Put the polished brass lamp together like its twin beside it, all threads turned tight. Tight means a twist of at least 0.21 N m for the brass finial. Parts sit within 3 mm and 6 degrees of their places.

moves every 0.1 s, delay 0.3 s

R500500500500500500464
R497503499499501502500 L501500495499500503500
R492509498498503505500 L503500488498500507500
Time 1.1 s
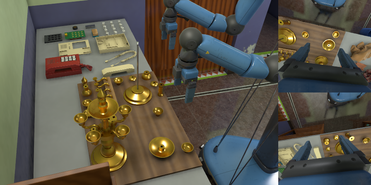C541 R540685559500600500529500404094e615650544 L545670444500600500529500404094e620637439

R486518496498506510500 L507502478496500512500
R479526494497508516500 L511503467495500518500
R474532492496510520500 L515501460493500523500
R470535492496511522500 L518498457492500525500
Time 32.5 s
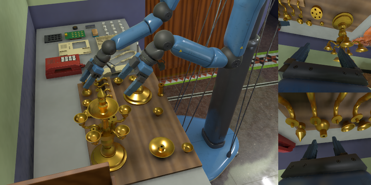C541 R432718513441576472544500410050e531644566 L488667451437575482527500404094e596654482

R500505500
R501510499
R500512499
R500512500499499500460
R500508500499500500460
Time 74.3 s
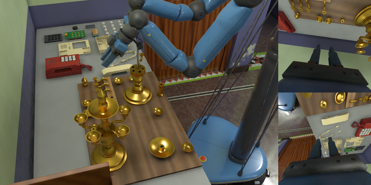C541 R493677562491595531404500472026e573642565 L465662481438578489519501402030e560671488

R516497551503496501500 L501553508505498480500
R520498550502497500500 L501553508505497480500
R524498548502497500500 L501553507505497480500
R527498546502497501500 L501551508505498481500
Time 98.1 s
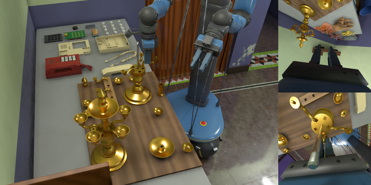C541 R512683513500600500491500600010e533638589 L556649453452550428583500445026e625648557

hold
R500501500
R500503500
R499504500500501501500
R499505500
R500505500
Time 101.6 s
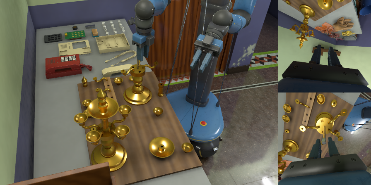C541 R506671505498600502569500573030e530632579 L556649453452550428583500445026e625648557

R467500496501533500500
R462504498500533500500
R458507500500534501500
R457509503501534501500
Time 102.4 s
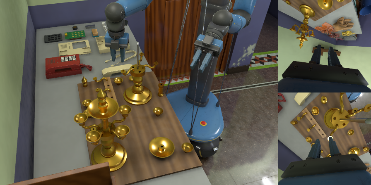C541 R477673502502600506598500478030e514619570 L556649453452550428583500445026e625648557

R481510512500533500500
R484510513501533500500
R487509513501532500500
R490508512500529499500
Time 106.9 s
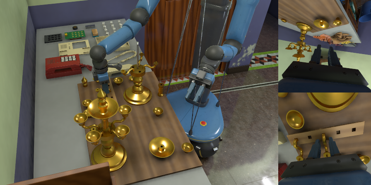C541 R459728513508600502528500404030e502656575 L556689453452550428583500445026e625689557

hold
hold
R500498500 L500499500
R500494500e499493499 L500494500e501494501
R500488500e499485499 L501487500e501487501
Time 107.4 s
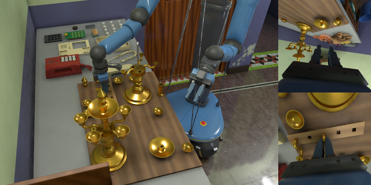C541 R459729513508600502528500404010e502656575 L556689453452550428583500445026e625689557

R500481500e499480499 L501481501e501481501
R501476501e500480500 L501477501e500479500
R501471501e501480501 L500473501e499478498
R500473501e500479501 L500474500e499478499
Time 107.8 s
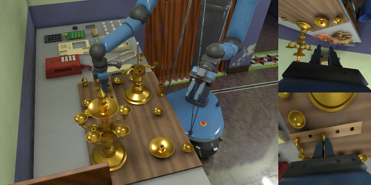C541 R459725513508600503528500404010e502653575 L556685453452550428583500445026e625686557

R500478500e499478499 L500477500e500479500
R500480500e499478499 L500479500e500479500
R500479500e500479500 L500479500e500479500
R500479500e500479500 L500479500e500479500
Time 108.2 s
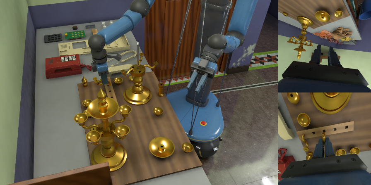C541 R459713513508600502528500404010e502644575 L556674453452550428583500445026e625676557

R501479501e500479500 L500479500e500479500
R501478501e500478500 L500479500e500479500
R500477500e500478500 L500477500e500479500
R500478500e499478499 L501478500e500479500
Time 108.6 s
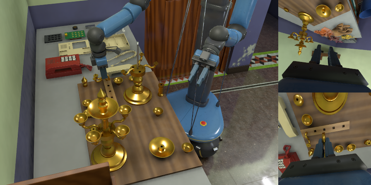C541 R459704513508600502528500404010e502635575 L556664453452550428583500445026e625667557

R500479500e499478499 L501479500e501479501
R500480500e499478499 L500480501e501479501
R500483500e499478499 L500483501e501480502
R500488501e499482499 L500489500e501484502
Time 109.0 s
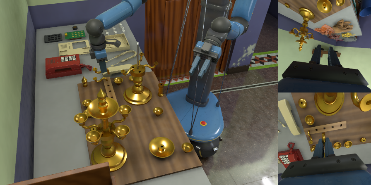C541 R459696513508600502528500404010e502625575 L556656453452550428583500445026e625657557

hold
hold
hold
L500498500
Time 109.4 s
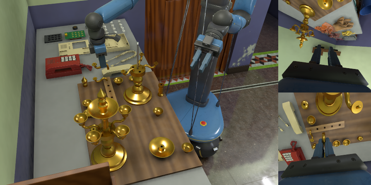C541 R459689513508600502528500404010e502616575 L556649453452550428583500445026e625649557

hold
R502498500500501500500
R508494501500506500500
R516490503500512501500
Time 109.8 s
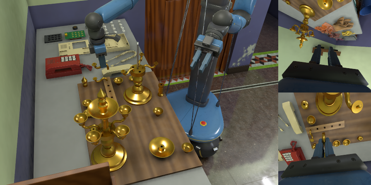C541 R459689513508600502528500404010e502616575 L556649453452550428583500445026e625649557

R527484505500519502500
R537480506500526503500
R543481507501530503500
R545485507501531503500
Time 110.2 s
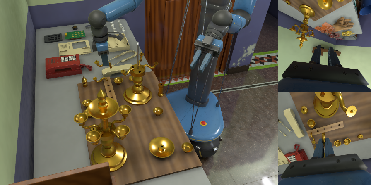C541 R463687514507600502519500402010e505620577 L555649453452550428583500445026e625649557

R541493506501529503500
R533502505501525502500
R521509503501518501500
R511512501501510500500
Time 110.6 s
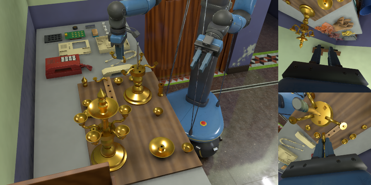C541 R482678517502600499471500404010e518633585 L556649453452550428583500445026e625649557

R505508500500504500500
R502502500500501500500
hold
hold
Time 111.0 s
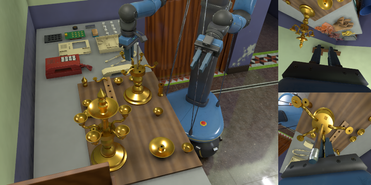C541 R491682518500600501450501414010e524637589 L556649453452550428583500445026e625649557

hold
R500500500
R499502500
R499504500
R500505500
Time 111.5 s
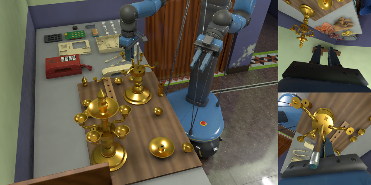C541 R491683518500600501449501414010e525637589 L556649453452550428583500445026e625649557

R500505500500499500500
R500505500
R500505500
R501505500
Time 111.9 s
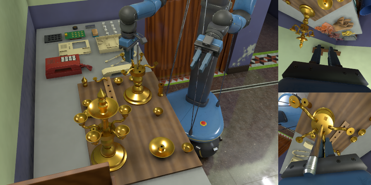C541 R491684518500600501449501414010e525637589 L556649453452550428583500445026e625649557

R500505500
R500505500
R500505501
R500505500
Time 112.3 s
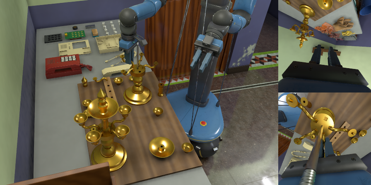C541 R491686518500600501450501413010e525637589 L556649453452550428583500445026e625649557

R500503500
hold
hold
R500500500500500500516
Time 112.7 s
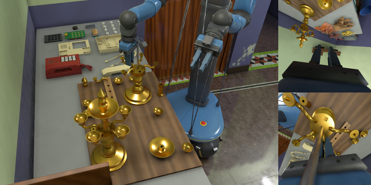C541 R491689518500600501450501413010e525637589 L556649453452550428583500445026e625649557

hold
hold
hold
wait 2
R501496501
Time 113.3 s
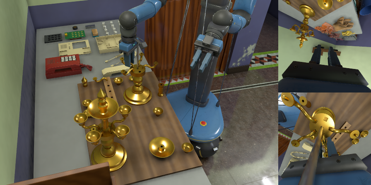C541 R491690518500600501450501413021e525637589 L556649453452550428583500445026e625649557

R501489501
R499483501
R497480501
R493481504500498499500
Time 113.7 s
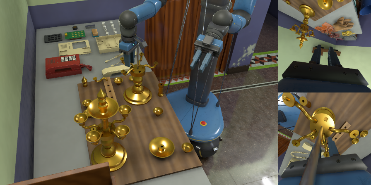C541 R491688518500600501450501413026e525637589 L556649453452550428583500445026e625649557

R486485508500496499500
R478493512499492499504
R471503515499485499500
R466512517499479498500
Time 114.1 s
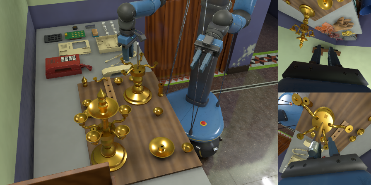C541 R489681519501600500451501413026e524637589 L556649453452550428583500445026e625649557

R462518517499474498500
R462522517499472498500
R463525517500473497500
R465527516500476498500
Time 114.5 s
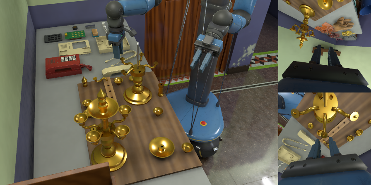C541 R475683526503600499476500403030e519636591 L556649453452550428583500445026e625649557

R469529515500479498500
R476526513500484499500
R484520509500490500500
R491513505500495500500
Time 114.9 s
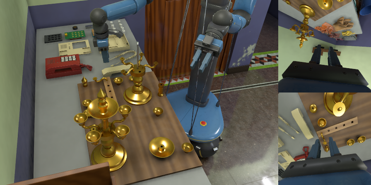C541 R459695533507600501514500401030e510633591 L556649453452550428583500445026e625649557

hold
R500500501
hold
R500500500
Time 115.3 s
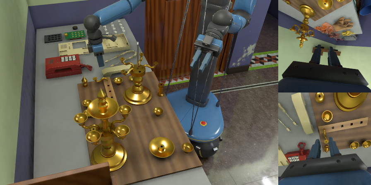C541 R453702536509600503527500404030e503629590 L556649453452550428583500445026e625649557

hold
hold
R500501500 L500502500
R500507500e501508501 L500507500e500507501
R500515500e501517501 L501515501e500516500
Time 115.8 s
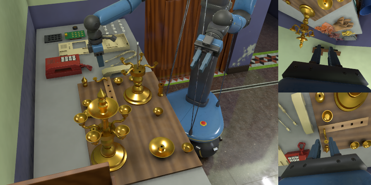C541 R453702536508600502527500404030e503629590 L556649453452550428583500445026e625649557

R501522500e501522501 L500522500e501522501
R500525500e500521500 L500525500e501522501
R500525500e500520500 L500525500e501521502
R500521500e500520500 L500521500e501520501
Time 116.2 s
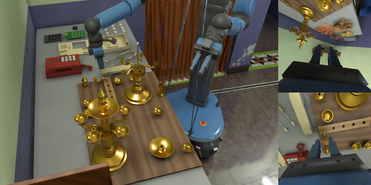C541 R453707536508600502527500404030e503632590 L556654453452550428583500445026e625652557

R500518500e500520500 L500518500e500520500
R500517500e501521501 L500517500e500520499
R500513500e501522502 L500513500e499520498
R500506500
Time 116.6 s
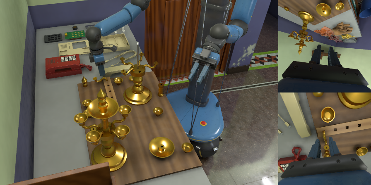C541 R453718536508600502527500404030e503641590 L556664453452550428583500445026e625661558

hold
L501500501
hold
hold
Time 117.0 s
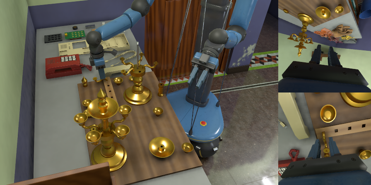C541 R453722536508600502527500404030e504649590 L556669453452550428583500445026e625669557

R500505501
R500511501
R500513501
R500512501500500501470
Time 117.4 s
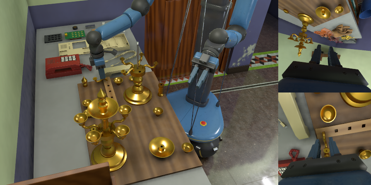C541 R453722536508600502527500404030e503649590 L556668453452550428583500445026e625668557

R500508500
R501504500
hold
hold
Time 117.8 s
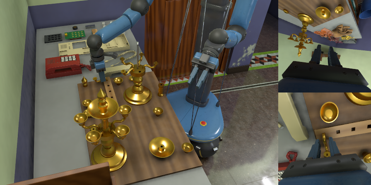C541 R453728537508600503527500404030e503648590 L556669453452550428583500445026e625668557

R500500500
hold
hold
hold
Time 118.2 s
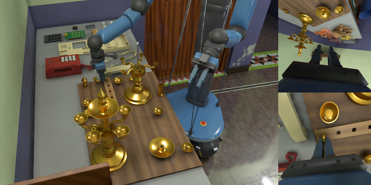C541 R453728536508600503527500404010e503648589 L556669453452550428583500445026e625668557

R500498500 L500497500
R500491500e499491500 L500491500e500491500
R500482500e499481500 L500483500e500482500
R500478500e499477500 L500479500e500478501
R501480501e499479500 L501481501e501480501
R500485501e499485500 L501486501e501486501
R500494500
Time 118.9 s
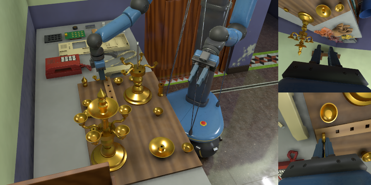C541 R453725536508600503527500404010e503644589 L555664453452550428583500445026e625665557

hold
hold
hold
hold
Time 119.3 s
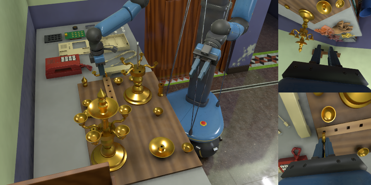C541 R453718537508600502527500404010e503637589 L556659453452550428583500445026e625658557

R500492495499494500500
R501484487499487500500 L500499500
R505475479500480501500
R511468474500475501500
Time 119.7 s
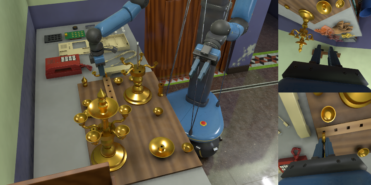C541 R453719536508600503527500404010e503638589 L556659453452550428583500445026e625659557

R517463472499472501500
R523461473499471501500
R527462475499472501500
R529463476499473501500
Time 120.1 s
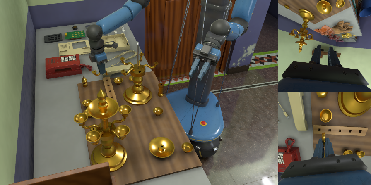C541 R455709528506600503553500415010e504636585 L555659453452550428583500445026e625659557

R531464476499474500500
R533464476499474500500
R534465477499473500500
R536468478499473500500
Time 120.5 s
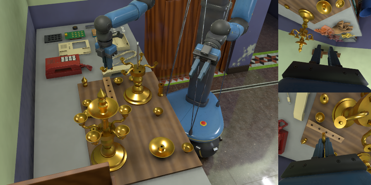C541 R465694518503600504581500441010e510636580 L556659453452550428583500445026e625659557

R538473479498472500500
R538478482498472500500
R534489488499475500500
R529501494499479500500
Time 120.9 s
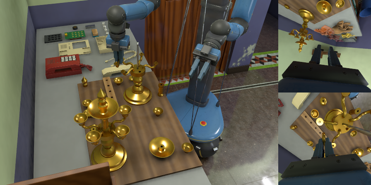C541 R481677506500600503599500483010e517634575 L556659453452550428583500445026e625659557

R526514501499482499500
R524522504499483499500
R518524503499488499500
R511519502499493500500
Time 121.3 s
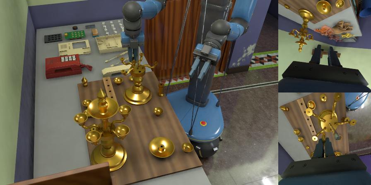C541 R495672501499600501598500518010e523635573 L556659453452550428583500445026e625659557

R506511501
R502503501500499500500
hold
hold
